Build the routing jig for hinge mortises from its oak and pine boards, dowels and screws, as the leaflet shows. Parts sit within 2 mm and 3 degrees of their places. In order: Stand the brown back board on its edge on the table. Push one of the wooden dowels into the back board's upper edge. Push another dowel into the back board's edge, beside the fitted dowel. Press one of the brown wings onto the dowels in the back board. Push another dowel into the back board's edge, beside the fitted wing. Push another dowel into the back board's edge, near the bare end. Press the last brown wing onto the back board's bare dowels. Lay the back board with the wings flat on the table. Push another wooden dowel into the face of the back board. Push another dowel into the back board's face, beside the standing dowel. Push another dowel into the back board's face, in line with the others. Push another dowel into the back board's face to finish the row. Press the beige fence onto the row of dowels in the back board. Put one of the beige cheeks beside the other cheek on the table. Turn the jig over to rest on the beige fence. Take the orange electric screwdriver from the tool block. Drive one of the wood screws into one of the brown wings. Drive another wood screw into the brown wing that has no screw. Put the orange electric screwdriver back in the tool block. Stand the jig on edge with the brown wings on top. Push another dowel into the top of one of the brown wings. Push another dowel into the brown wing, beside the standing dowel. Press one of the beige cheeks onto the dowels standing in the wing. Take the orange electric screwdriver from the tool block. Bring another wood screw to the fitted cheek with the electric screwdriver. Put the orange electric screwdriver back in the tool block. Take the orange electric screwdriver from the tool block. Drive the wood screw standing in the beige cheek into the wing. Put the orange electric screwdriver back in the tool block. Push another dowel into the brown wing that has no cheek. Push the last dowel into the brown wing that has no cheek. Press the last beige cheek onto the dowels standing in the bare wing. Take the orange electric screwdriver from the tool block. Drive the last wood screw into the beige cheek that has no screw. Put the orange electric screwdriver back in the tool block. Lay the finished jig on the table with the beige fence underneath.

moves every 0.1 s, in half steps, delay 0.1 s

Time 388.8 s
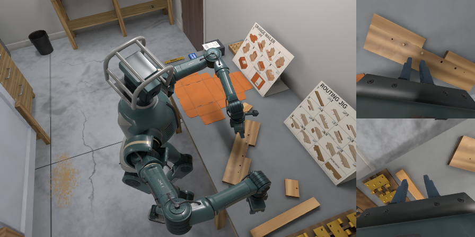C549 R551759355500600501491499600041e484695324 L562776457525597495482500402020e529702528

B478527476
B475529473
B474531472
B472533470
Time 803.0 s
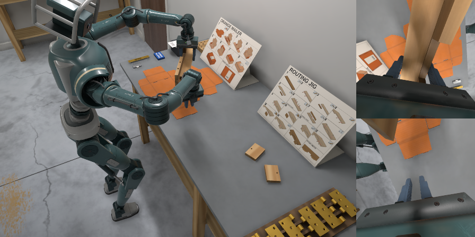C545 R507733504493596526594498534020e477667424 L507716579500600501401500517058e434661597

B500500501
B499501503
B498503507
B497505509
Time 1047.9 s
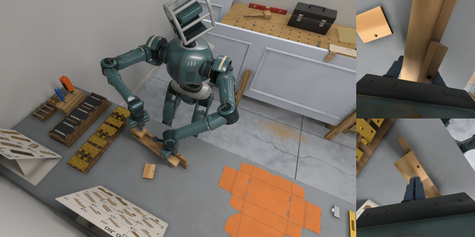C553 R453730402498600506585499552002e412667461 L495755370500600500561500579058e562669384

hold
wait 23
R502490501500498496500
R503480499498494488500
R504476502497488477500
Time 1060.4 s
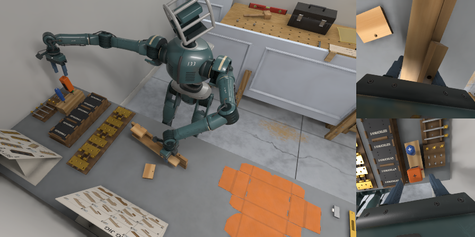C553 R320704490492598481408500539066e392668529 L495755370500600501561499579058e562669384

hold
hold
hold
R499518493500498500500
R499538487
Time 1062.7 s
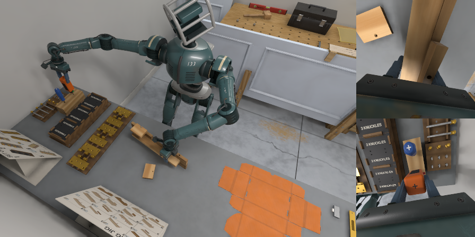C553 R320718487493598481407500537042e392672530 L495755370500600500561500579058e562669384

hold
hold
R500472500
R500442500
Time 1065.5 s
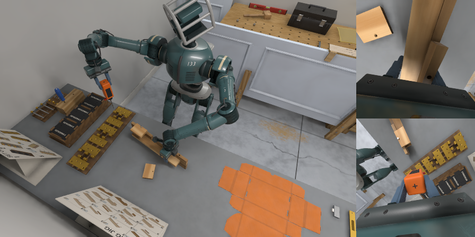C553 R411676432511599488423501436042e394652506 L495755370500600501561499579058e561668384

R595484441497470497500
R594484440497470497500
R595482441496470498500
R592486444496470498500
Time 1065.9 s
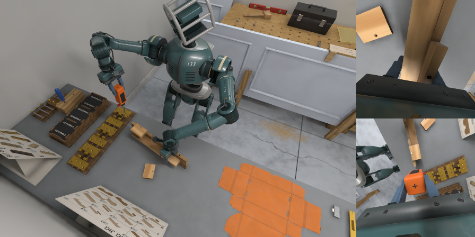C553 R434672419516598490441501419042e399647491 L495755370500600501561499579058e562668384

R580506452497472497500
R565528461497474497500
R536542477498482499500
R515544491498488499500
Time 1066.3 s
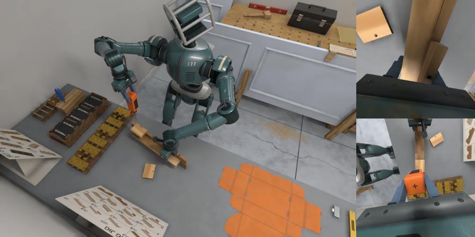C553 R450675410519598492459500409042e406646477 L495755370500600501561499579058e561668384

R503528499
hold
hold
hold
hold
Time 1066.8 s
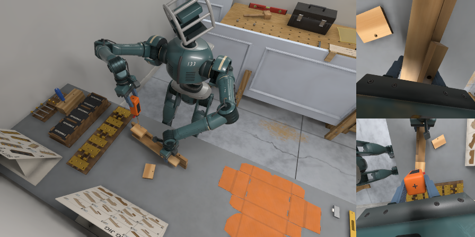C553 R451680409519598492462500408042e405649476 L495755370500600501561499579058e562668384

hold
hold
hold
R509502504
R517506505
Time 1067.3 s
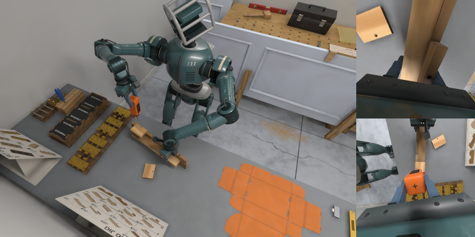C553 R451680409519598492461500408042e405649476 L495755370500600500561499579058e562668384

R514510504
R506512502
R500512500
R500510500
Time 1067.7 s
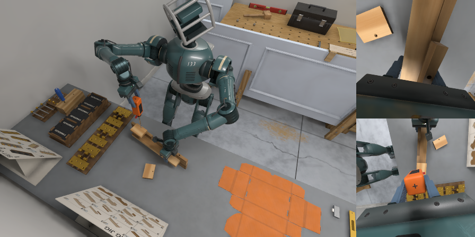C553 R453682410519598492462500408042e405650476 L495755370500600500561499579058e562668384

R500508500
R500508500
R500506500
R499506502
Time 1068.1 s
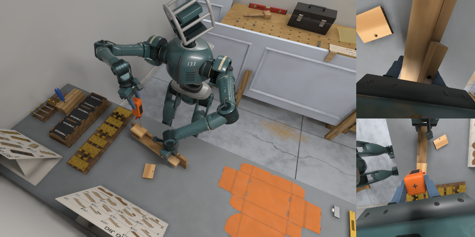C553 R453685410519598492461500408042e405651476 L495755370500600500561500579058e562668384

hold
hold
hold
hold
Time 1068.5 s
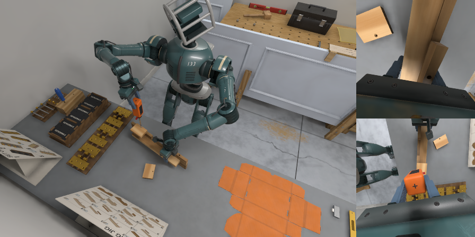C553 R453685410519598492461500408042e404651476 L495755370500600500561500579058e562668384

hold
hold
hold
R501506498
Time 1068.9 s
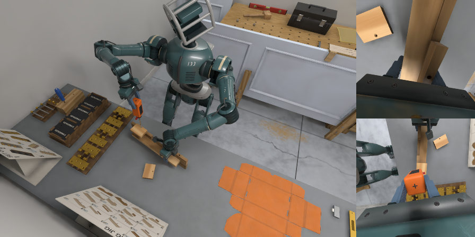C553 R453685410519598492462500408042e404651476 L495755370500600500561500579058e562668384

R501510498
R500512500
R498516499
R498520499
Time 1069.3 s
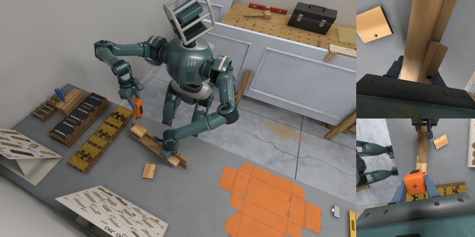C553 R453685410519598491462499408042e405651476 L495755370500600500561500579058e561668384

R498522499
R498524499
hold
R499524497
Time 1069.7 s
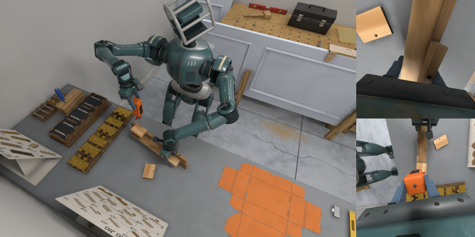C553 R453685410519598491462499408042e404651476 L495755370500600500561500579058e561668384

R499524497
R499524497
R499524497
R499524497
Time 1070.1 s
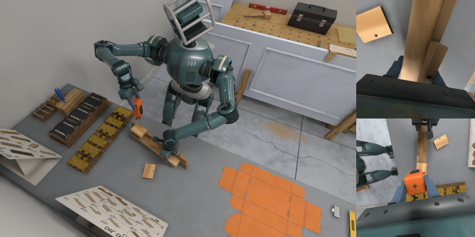C553 R453686410519598491462499408042e404652476 L495755370500600500561500579058e561668384

R501526498
hold
hold
R498526499
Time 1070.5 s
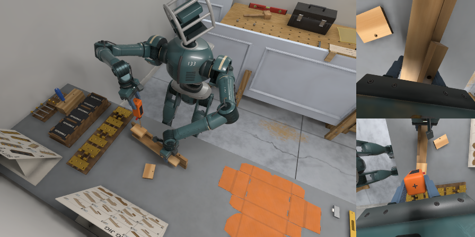C553 R453686410519598491462499408042e404652476 L495755370500600500561500579058e561668384

hold
R499526497
R499526497
hold
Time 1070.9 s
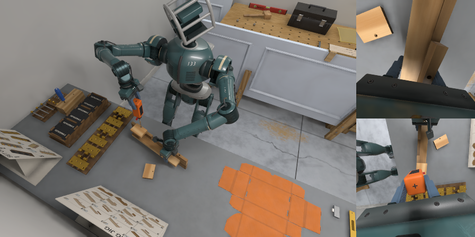C553 R453687410519598491462499407042e404652476 L495755370500600500561500579058e561668384

R499526497
R499526497
R499526497
R498526499
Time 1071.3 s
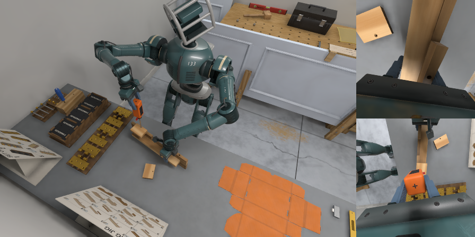C553 R453687410519598492462499407042e404652476 L495755370500600500561500579058e561668384

R498526499
R499526497
R499526497
R499528497
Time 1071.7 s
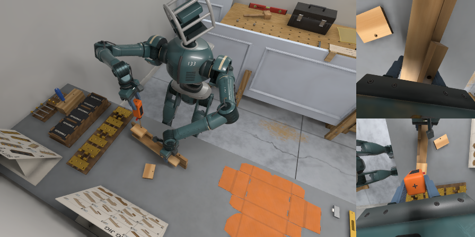C553 R453687410519598491462499407042e404652476 L495755370500600500561500579058e561668384

hold
hold
R499528497
hold
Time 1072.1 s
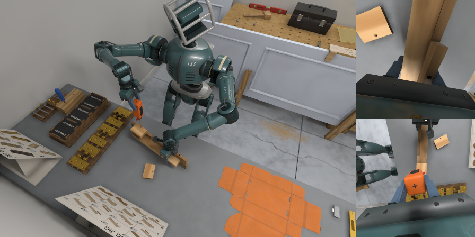C553 R453688410519598491463499407042e404652476 L495755370500600500561500579058e561668384

R499528497
hold
R499528497
hold
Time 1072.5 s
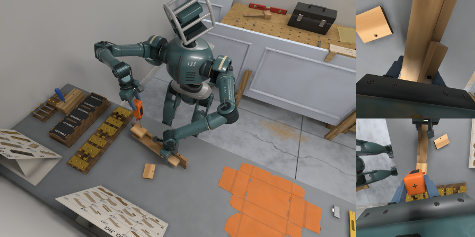C553 R453688410519598491463499407042e404653476 L495755370500600500561500579058e561668384

R498528499
R498528499
R499530497
hold
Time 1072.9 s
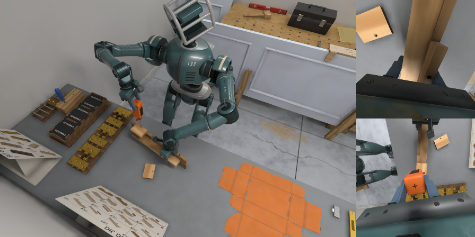C553 R453688410519598491463499407042e404653476 L495755370500600500561500579058e561668384

R499530497
hold
hold
R497530497
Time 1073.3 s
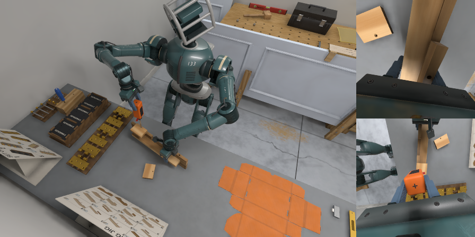C553 R453689410519598491463499407042e404653476 L495755370500600500561500579058e561668384

hold
R499530497
R499532497
hold
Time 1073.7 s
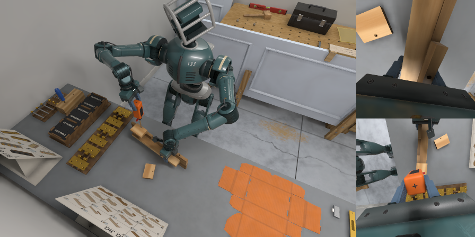C553 R453689410519598491463499407042e404653476 L495755370500600500561500579058e561668384

hold
hold
hold
hold
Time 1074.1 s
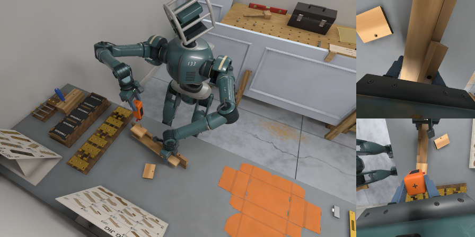C553 R453689410519598491463499407042e404653476 L495755370500600500561500579058e561668384

hold
hold
hold
hold
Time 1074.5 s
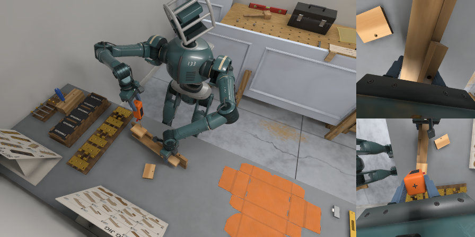C553 R453690410519598492464499407042e404653476 L495755370500600500561500579058e561668384

hold
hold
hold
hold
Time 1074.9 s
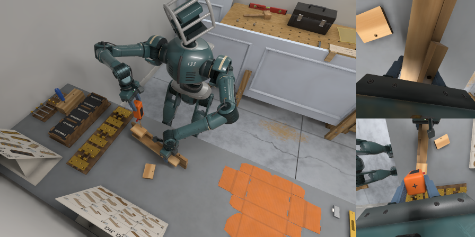C553 R453690410519598491463499407042e404653476 L495755370500600500561500579058e561668384

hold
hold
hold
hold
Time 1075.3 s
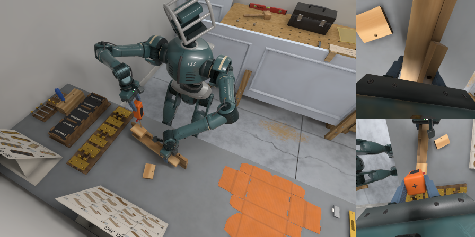C553 R453690410519598491464499407042e404653476 L495755370500600500561500579058e561668384

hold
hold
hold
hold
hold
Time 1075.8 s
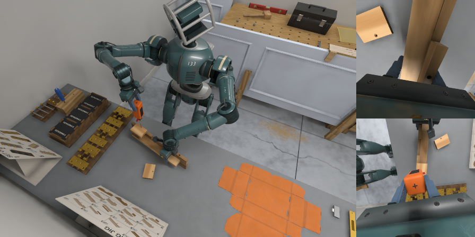C553 R453690410519598491464499407042e404653476 L495755370500600500561500579058e561668384

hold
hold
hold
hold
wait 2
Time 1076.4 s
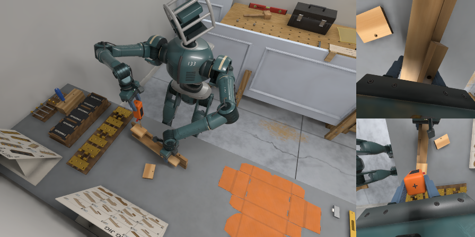C553 R453690410519598491464499407042e404653476 L495755370500600500561500579058e561668384

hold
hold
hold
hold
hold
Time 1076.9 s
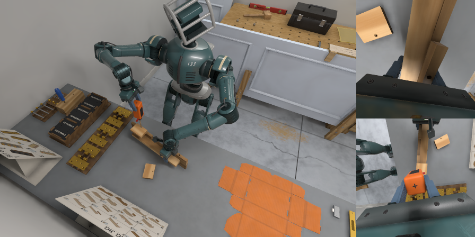C553 R453690410519598491464499407042e404653476 L495755370500600500561500579058e561668384

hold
R498500499
R496472500
R483442510502514501500
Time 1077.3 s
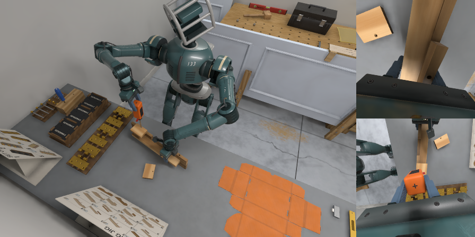C553 R453689410519598491462499407042e404653476 L495755370500600501561499579058e561668384

R464428522503522503500e499460528
R438450538501528503500
R415482550502530501500
R403502558504530502500
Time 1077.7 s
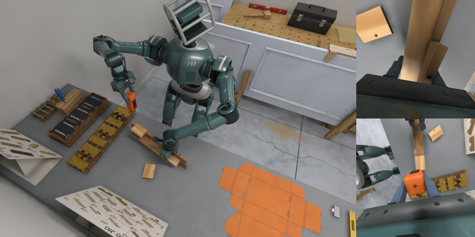C553 R443678415517598490447500415042e402648482 L495755370500600500561500579058e561668384

R403506558504530502500
R405506559503530503500
R403506558501530503500
R405504559501530503500
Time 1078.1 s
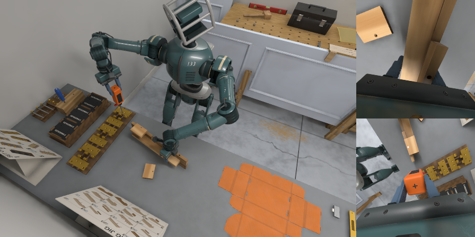C553 R423680428513599489430501429042e395652498 L495755370500600501561499579058e562668384

R405506559502530501500
R405506559502530501500
R404506556501530503500
R403506558501532503500
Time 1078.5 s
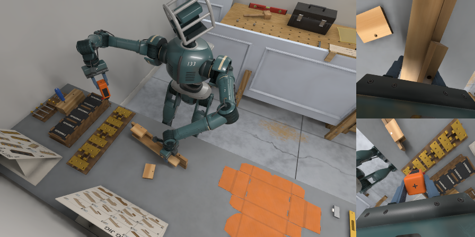C553 R402681440509599487416501446042e392657513 L495755370500600501561499579058e562668384

R403506558501532503500
R405506559499530502500e503510547
R405504559499530502500
R405504559499532502500
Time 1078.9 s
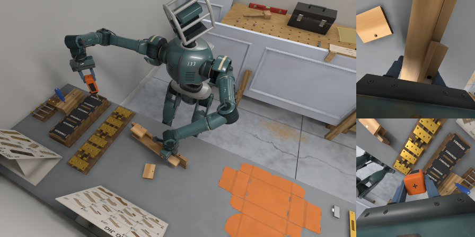C553 R381683452505599485406500466042e392661525 L495755370500600501561499579058e562668384

R403506558500532500500
R404506556499530502500
R405504557499530502500
R405504559497530501500
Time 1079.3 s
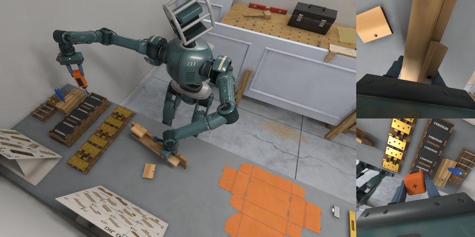C553 R361684464501599484401499489042e393664531 L495755370500600501561499579058e562668384

R405504557497530501500
R403506558497532501500
R404504554497532501500
R404504554497530501500
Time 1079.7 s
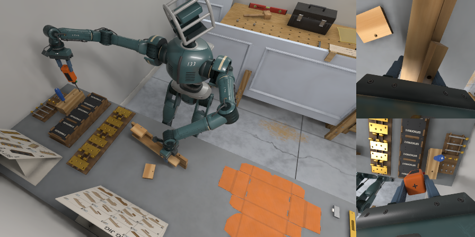C553 R340686476498598482401500511042e393664531 L495755370500600501561499579058e562668384

R404508554497530501500
R419524545497528503500
R438540536497526503500
R463550521497518501500
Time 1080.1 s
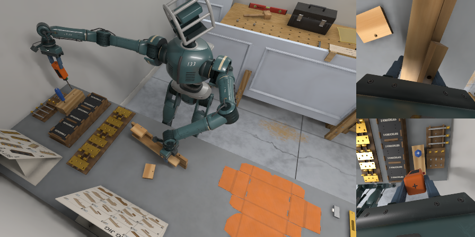C553 R322690487494598481405500532042e392661523 L495755370500600501561499579058e562668384

R484546506500512500500
R496528498
hold
R502498496
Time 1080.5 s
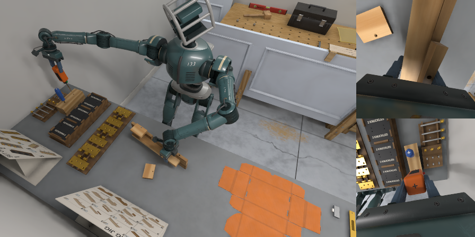C553 R318698489492598481408500539042e391664523 L495755370500600501561499579058e562668384

hold
hold
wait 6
R506506496
R512514492
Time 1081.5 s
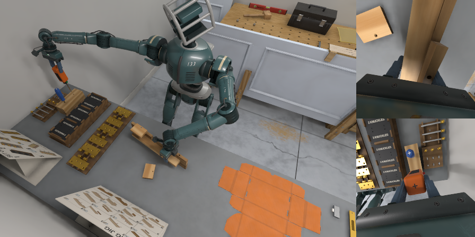C553 R318698488492598481408500539042e391664523 L495755370500600501561499579058e562668384

R509516495
R503512497
R499508497e504498506
R499508497e503494503
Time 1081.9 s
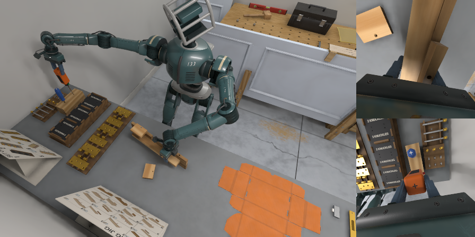C553 R320702487492598481408500539042e391666526 L495755370500600501561499579058e562668384

R501510498e501502503
R500514500e504508506
hold
hold
